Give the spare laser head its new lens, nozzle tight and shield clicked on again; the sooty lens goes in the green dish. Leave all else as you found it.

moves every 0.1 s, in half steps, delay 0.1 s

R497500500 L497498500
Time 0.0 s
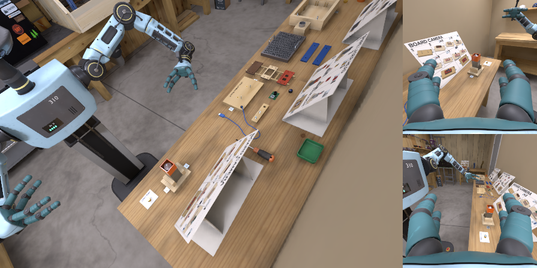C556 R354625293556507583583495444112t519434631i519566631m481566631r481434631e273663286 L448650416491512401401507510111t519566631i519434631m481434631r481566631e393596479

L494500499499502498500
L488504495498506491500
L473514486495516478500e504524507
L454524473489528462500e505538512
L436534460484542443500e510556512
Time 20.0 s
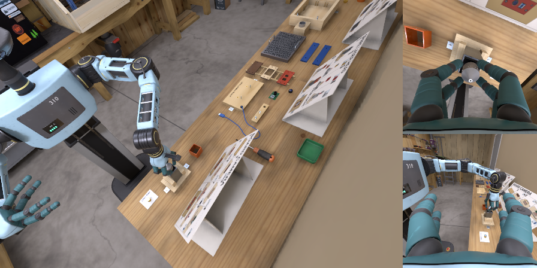C556 R354625293556507583583495444112t519434631i519566631m481566631r481434631e273664286 L430682334500600500461500408023t518520631i519480631m481480631r481520631e420619409

L498500501498634501500
L500498503499634498500
L500498503499634498500e497496497
L500498503500636500500
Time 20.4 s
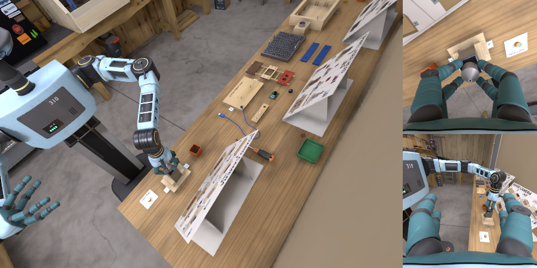C556 R354625293556507583583495444112t519434631i519566631m481566631r481434631e273664286 L430682334500600500407500462023t518520631i519480631m481480631r481520631e420620409

L500500503500636500500
L500500503500634500500
L500500503500634500500
L497498503500634500500
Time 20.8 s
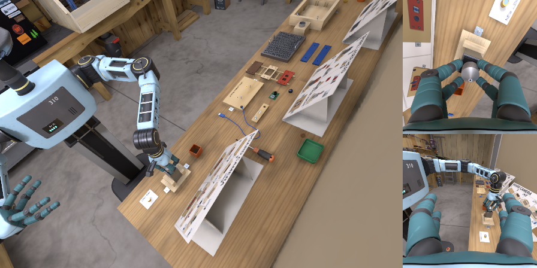C556 R354625293556507583583495444112t519434631i519566631m481566631r481434631e273664286 L431682334500600500408500539023t518520631i519480631m481480631r481520631e420619409

L497498503500628500500
L498500501500592500500
L500500503
hold
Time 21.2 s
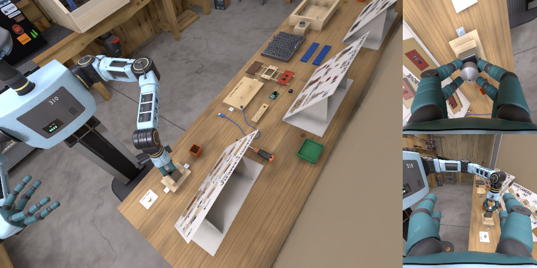C556 R354625293556507583583495444112t519434631i519566631m481566631r481434631e273664286 L430682334500600500457500590023t518520631i519480631m481480631r481520631e420620410

hold
hold
hold
Lt500496500i500505500m500505500r500495500
hold
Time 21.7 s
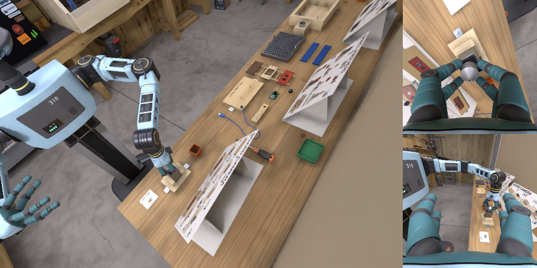C556 R354625293556507583583495444112t519434631i519566631m481566631r481434631e273664286 L430683334500600500464500593023t518520631i519480631m481480631r481520631e420620410

L498498501500498500500t500496500i500505500m500505500
L498498501500496500500t500496500i500505500m500505500r500495500
L498498501500494500500t500496500i500505500m500505500r500495500
L498500504498484501500t500496500i500501500m500505500
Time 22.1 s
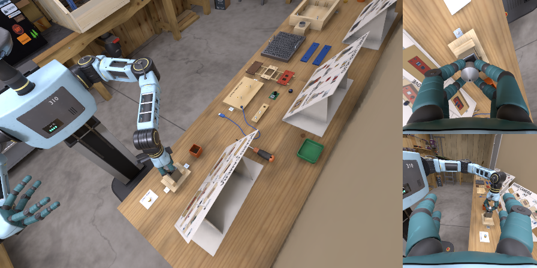C556 R354625293556507583583495444112t519434631i519566631m481566631r481434631e273664286 L430682334500600500462500593013t518514631i519485631m481487631r481514631e420620409

L498500504498448501500t500501500i500500499m500505500r500501500
L500500503500410500500t500497499i500506498m500504498r500496498
L500498503500380500500t500493497i500514495m500510495r500490496
L500498503500368500500t500489495i500518492m500515492r500484493e500494497
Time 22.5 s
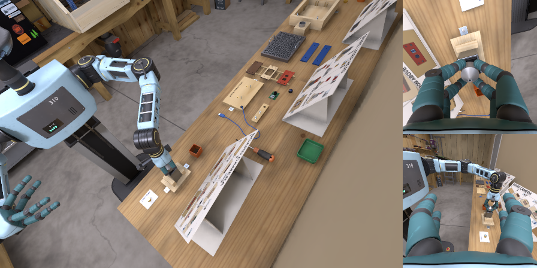C556 R354625293556507583583495444112t519434631i519566631m481566631r481434631e273664286 L430682334500600500441500581012t519514631i519486631m481489632r481512631e420620410

L498498504500366500500
L498496504500364500500i500515493m500513494r500488494
L497496503500364500500m500512495r500489495
L498496501500364500500
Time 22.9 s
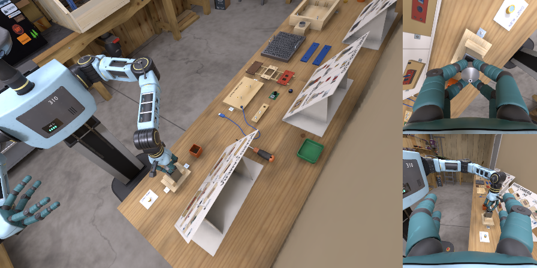C556 R354625293556507583583495444112t519434631i519566631m481566631r481434631e272663286 L430683334500600500400500506007t519512630i519489630m481492630r481509630e420619410

L498496501500364500500
L498496501500364500500
L498496501500364500500
Re503502500 L500496503500364500500i500515493m500512494r500488494e499492496
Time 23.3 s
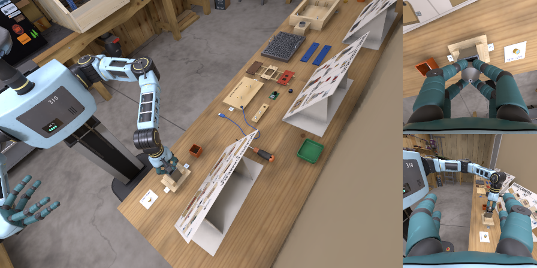C556 R354625293556507583583495444112t519434631i519566631m481566631r481434631e272663286 L430683334499600500426500433007t519512630i519489630m481492630r481509630e420620410

L501496502500364500500
L501496502500364500500
L501496502500364500500
L501496502500364500500
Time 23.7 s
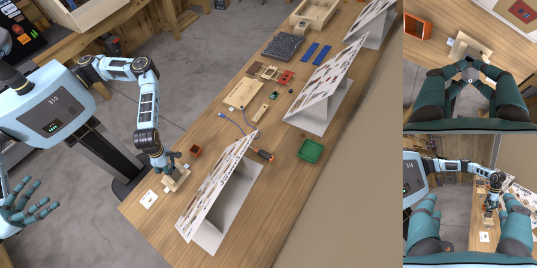C556 R354625293556507583583495444112t519434631i519566631m481566631r481434631e273663286 L430683334499600500495500400006t519512630i519489630m481492630r481509630e420619410

L501494502502364499500
L503494503502364499500
L503494503500364500500
L501494504500364500500e499492498
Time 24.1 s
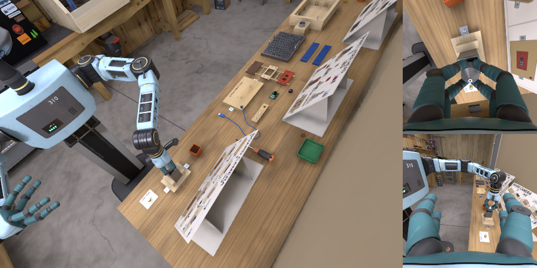C556 R354625293556507583583495444112t519434631i519566631m481566631r481434631e273663286 L430682333500600500568500427006t519512630i519489630m481492630r481508630e420619409

L501494504500364500500
L501494504500364500500
L501494504500364500500
L501494504500364500500
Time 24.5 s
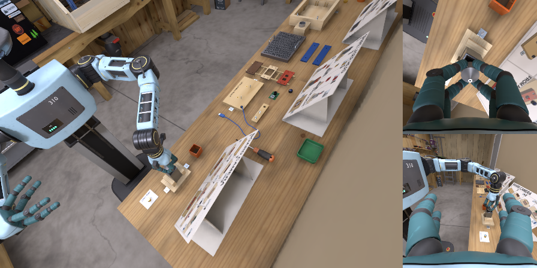C556 R354625293556507583583495444112t519434631i519566631m481566631r481434631e273663286 L430682333500600500600500497006t519512630i519489630m481492630r481508630e420618409

L501494504500364500500
L499494506500362500500
L499494506500364500500e498490494
L499494506500370500500
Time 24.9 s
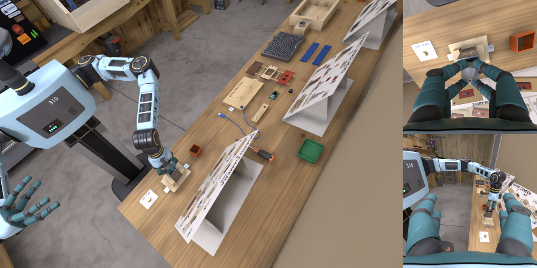C556 R354625293556507583583495444112t519434631i519566631m481566631r481434631e272663286 L430682333500600500572500570006t519512630i519489630m481492630r481508630e420617409

L499494506500408500500
L499494506500450500500
hold
hold
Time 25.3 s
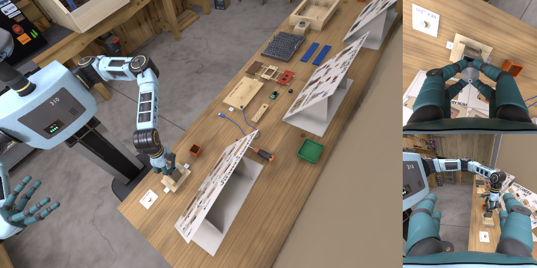C556 R354625293556507583583495444112t519434631i519566631m481566631r481434631e273664286 L430682333500600500529500596006t519511630i519489630m481492630r481508629e419616409

hold
hold
L498498504500500500500
hold
hold
hold
L498498504
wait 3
L498496504t500492497
L499494506500504500500t500496499i500509496m500506497r500494497
L499494506500512500500t499503500i500499499m500496499r500504500
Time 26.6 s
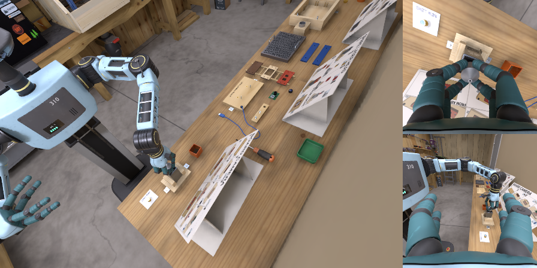C556 R354625293556507583583495444112t519434631i519566631m481566631r481434631e273664286 L430682333500600500528500596006t519511630i519489630m481492630r481508629e419616409

L499494506500528500500t499508501i500493500m500489501r500510501
L498494504500562500500t499508501i500493500m500489501r500511501
L498496504500596500500t500506501i500494500m500490501r500510501
L498500501500620500500t500502501m500496501r500504501
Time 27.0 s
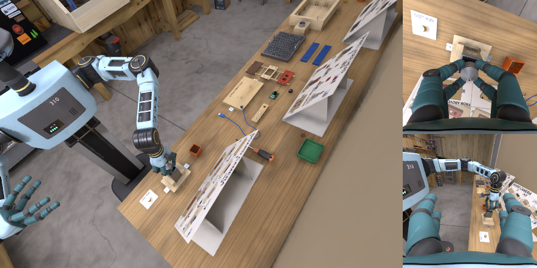C556 R354625293556507583583495444112t519434631i519566631m481566631r481434631e273664286 L430682334500600500538500593016t519517630i519484631m481485630r481514630e419616409

L498500501500630500500i500499500m500499500
L498500501499634498500m500501500r500499500
L500500503499636498500
L498500504500636500500
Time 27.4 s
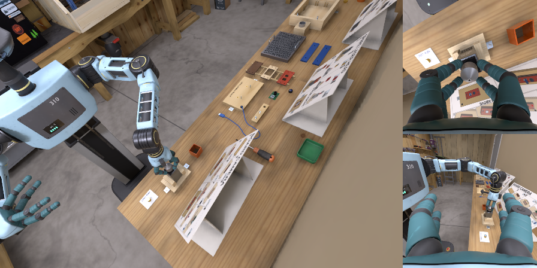C556 R354625293556507583583495444112t519434631i519566631m481566631r481434631e273664286 L430682334500600500592500539024t518520632i519480631m481479631r481520631e420617409

L500498503500634500500
L498498501500634500500
L498500501500634500500
L498500501499636498500e499498496
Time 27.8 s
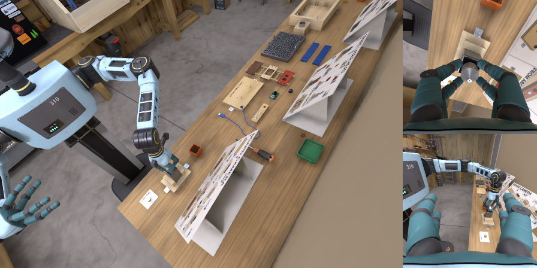C556 R354625293556507583583495444112t519434631i519566631m481566631r481434631e273664286 L430682334500600500593500462024t518520632i519480631m481480631r481520631e420618409

L500500503497636500500
L500498503497636500500
L498498504500634500500
L498498504500634500500
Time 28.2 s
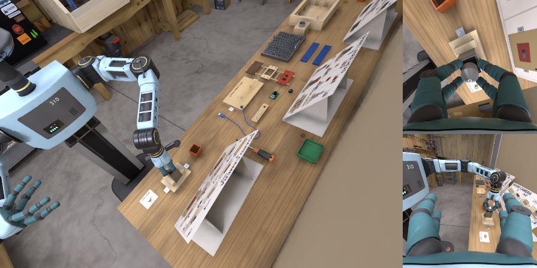C556 R354625293556507583583495444112t519434631i519566631m481566631r481434631e273664286 L430682334500600500547500412024t518520632i519480631m481480631r481520631e420618410

L498500501500634500500
L498500501499634498500
L498500501499634498500
L498500504499636498500
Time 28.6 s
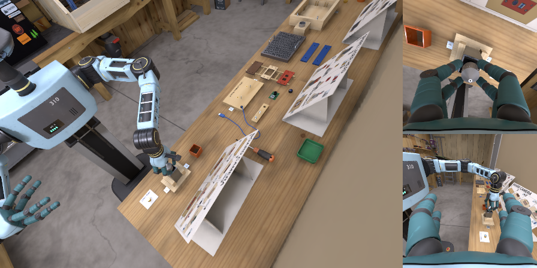C556 R354625293556507583583495444112t519434631i519566631m481566631r481434631e273664286 L430682334500600500462500408024t518520632i519480631m481480631r481520631e420619409

L500500503500636500500
L500500503500636500500
L500498503500634500500e499500496
L500498503500634500500
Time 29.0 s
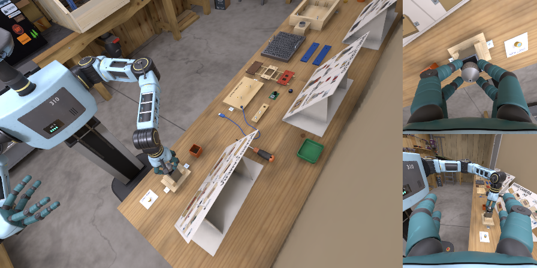C556 R354625293556507583583495444112t519434631i519566631m481566631r481434631e273664286 L430682334500600500407500463024t518520632i519480631m481480631r481520631e420620409

L500498503498634501500
L498500501498634501500
L498500501500634500500
L500500503500636500500
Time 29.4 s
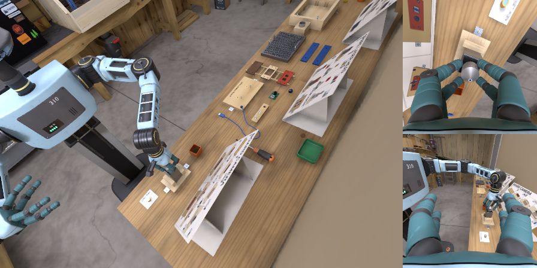C556 R354625293556507583583495444112t519434631i519566631m481566631r481434631e273664286 L430682334500600500408500539024t518520632i519480631m481480631r481520631e420620410

L498500504500628500500
L498498504500592500500
hold
hold
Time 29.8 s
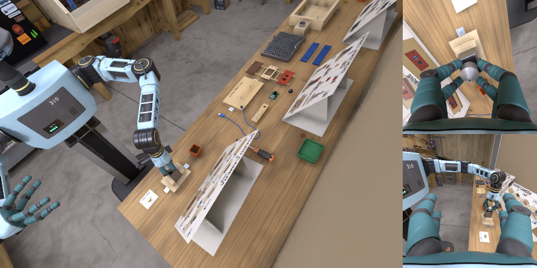C556 R354625293556507583583495444112t519434631i519566631m481566631r481434631e273664286 L430682334500600500457500590024t518520632i519480631m481480631r481520631e420621410

L498500501
hold
hold
hold
Lt500494499i500504500m500505500r500495500
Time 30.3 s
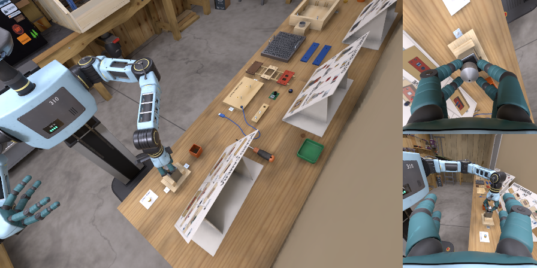C556 R354625293556507583583495444112t519434631i519566631m481566631r481434631e273664286 L430682334500600500464500593024t518520632i519480631m481480631r481520631e420621410

hold
L500498503500498500500t500494499i500504500m500505500
L500498503500496500500t500495500i500504500m500505500r500495500
L500498503500494500500i500504500m500505500
